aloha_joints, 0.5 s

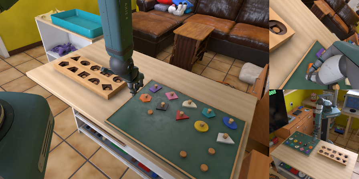R joints 46 54 118 -29 0, 419 -344 66, 0 0 -100, 70 -71 0, 0, tips 15 40 125, 16 55 126, 6 43 75. Torso joints 729. Base. Camera -133 -208 559, 74 -18 -64, -20 -98 5
[0.794, 0.945, 2.057, -0.504, -0.001, 0.00, 0.015, 0.040, 0.125, 0.016, 0.055, 0.126, 0.006, 0.043, 0.075, 0.729, 0.000, 0.000, 0.000]

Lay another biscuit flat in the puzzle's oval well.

[0.940, 0.938, 2.085, -0.525, 0.002, 0.19, 0.015, 0.024, 0.125, 0.015, 0.070, 0.126, 0.006, 0.043, 0.075, 0.729, 0.000, 0.000, 0.000]
